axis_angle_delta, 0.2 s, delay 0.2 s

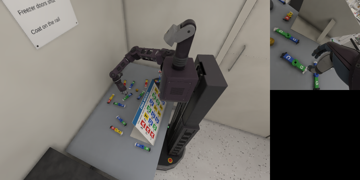R 417 -193 861, 0 1 -100, -78 63 1, 31, tips 13 18 104, 20 61 105, 6 61 106, -8 34 55, -18 33 50. Base. Camera 185 523 1752, 12 -64 -76, -99 -13 -5

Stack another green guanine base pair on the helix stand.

position: 0.1 0.1 -3.8; gripper: 3.1; thumb: 0.0 0.0 0.0; index: 0.0 0.1 0.0; middle: 0.0 0.0 0.0; ring: 0.0 0.0 0.0; little: 0.0 0.0 -0.1
base: 0.0 0.0 0.0
